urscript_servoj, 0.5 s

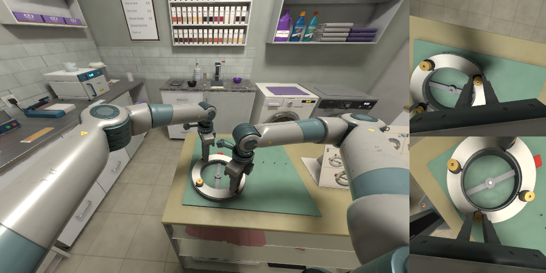R joints 87 53 -92 136 -94 88 50, 435 -234 905, 0 0 -100, 55 -84 0, 26. L joints 96 -9 -105 63 -78 79 -19, 636 -158 904, 0 1 -100, 100 2 0, 26. Torso joints 678. Base. Camera 141 -25 1418, 78 -20 -60, -26 -97 0
servoj([1.5197, 0.9237, -1.5992, 2.3659, -1.6481, 1.5436, 0.8656]) # right
rq_move(204) # right
servoj([1.6718, -0.1535, -1.8348, 1.1051, -1.3594, 1.3706, -0.3302]) # left
rq_move(204) # left
set_torso([0.678])
set_base([0.000, 0.000, 0.0000])

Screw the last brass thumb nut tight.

servoj([1.5120, 0.9229, -1.5851, 2.3665, -1.6450, 1.5535, 1.7769]) # right
rq_move(255) # right
servoj([1.6729, -0.1534, -1.8330, 1.1050, -1.3559, 1.3727, -0.3295]) # left
rq_move(255) # left
set_torso([0.676])
set_base([0.000, 0.000, 0.0001])
